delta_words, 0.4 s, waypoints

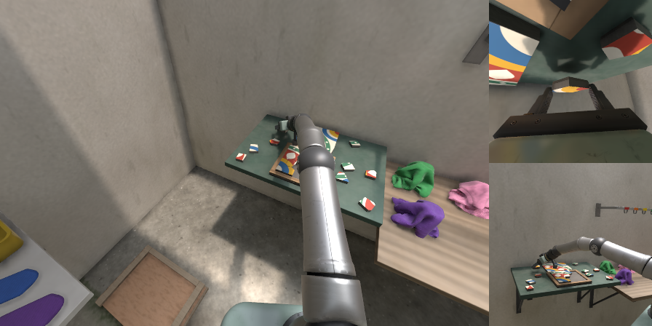R 211 611 908, -17 61 77, -98 0 -21, 72. Camera 664, 0 70 72, 100 0 0

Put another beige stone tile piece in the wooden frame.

R left 72 up 6 near 138 ccw 23 close 8
